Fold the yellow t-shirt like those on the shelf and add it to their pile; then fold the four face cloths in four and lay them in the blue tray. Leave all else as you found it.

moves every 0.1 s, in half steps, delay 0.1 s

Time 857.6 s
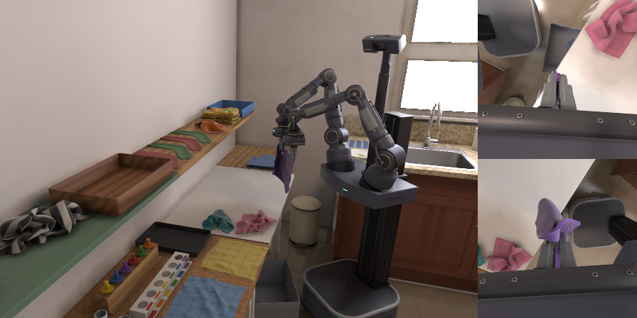C519 R560658746500600500592500538006e621556769 L571658698501600491402500479003e639567682

B492443539
B493453532
B494462526
B496474518
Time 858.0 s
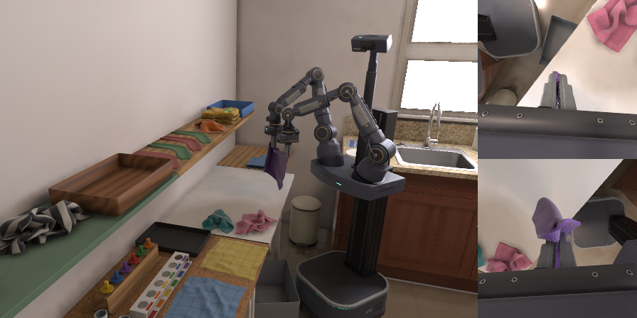C519 R550658755501600500588500548006e609556783 L565658709502600491405500469003e635567698

B497486510
hold
hold
hold
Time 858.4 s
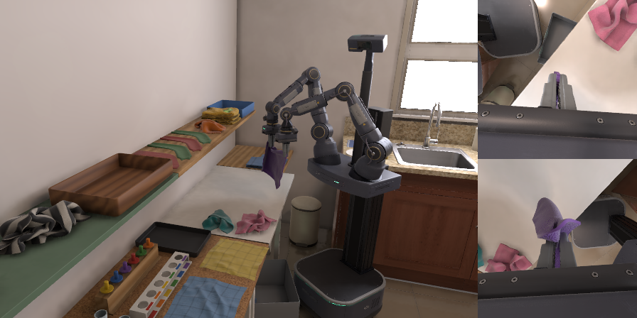C519 R549658755500600500587500549006e607556786 L565658709502600492405500468003e634567701

hold
R501498502
hold
hold
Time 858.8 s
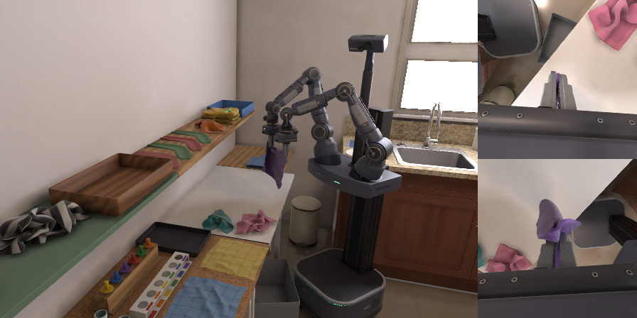C519 R549658755500600500587500548006e607556786 L565658710502600492405500468003e634567701

hold
hold
hold
hold
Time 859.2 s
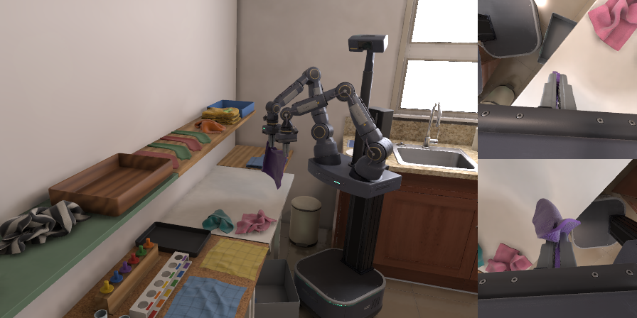C519 R549658755500600500587500548006e607556786 L565658710502600492405500468003e634567701

hold
hold
hold
hold
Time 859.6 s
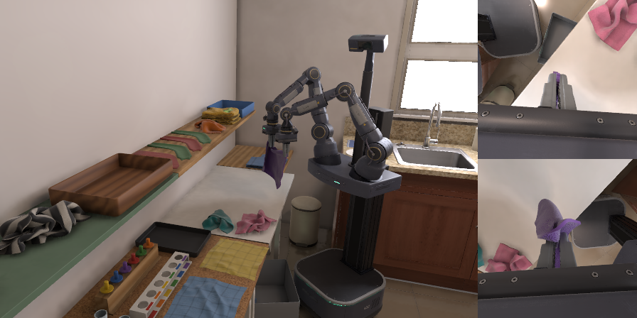C519 R549658755500600500587500548006e607556786 L565658710502600492405500468003e634567701

hold
hold
L504498498
hold
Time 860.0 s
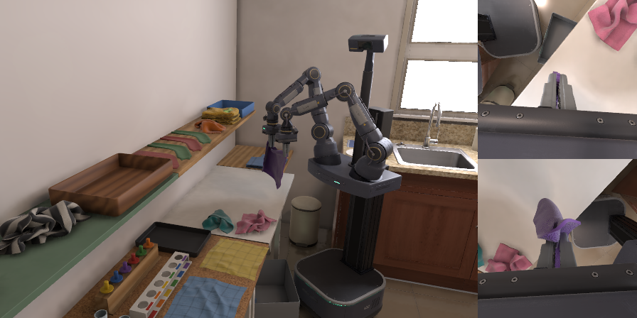C519 R549658755500600500587500548006e607556786 L565658710502600492405500468003e634567701

hold
hold
hold
hold
